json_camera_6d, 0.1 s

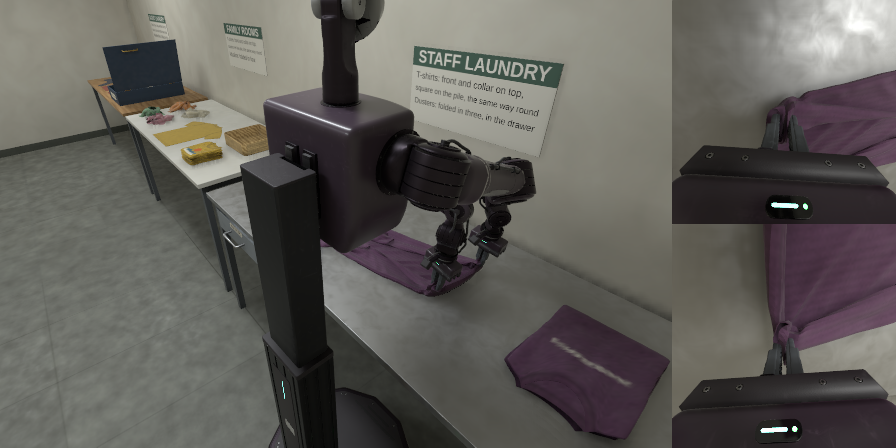R 495 128 1313, -2 76 64, -66 -49 57, 5. L 322 192 1221, -2 77 64, -54 -54 64, 12. Base. Camera 1693, -4 -84 -54
{"right": {"position": [0.495, 0.128, 1.313], "rotation": [-0.752, 0.416, -0.511, -0.659, -0.493, 0.568], "gripper": 0.005}, "left": {"position": [0.322, 0.192, 1.221], "rotation": [-0.840, 0.333, -0.429, -0.542, -0.544, 0.640], "gripper": 0.012}, "base": [0.000, 0.000, 0.000]}

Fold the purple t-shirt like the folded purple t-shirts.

{"right": {"position": [0.486, 0.099, 1.301], "rotation": [-0.736, 0.445, -0.510, -0.677, -0.462, 0.573], "gripper": 0.005}, "left": {"position": [0.317, 0.170, 1.208], "rotation": [-0.834, 0.348, -0.428, -0.551, -0.514, 0.658], "gripper": 0.009}, "base": [0.000, 0.000, 0.000]}
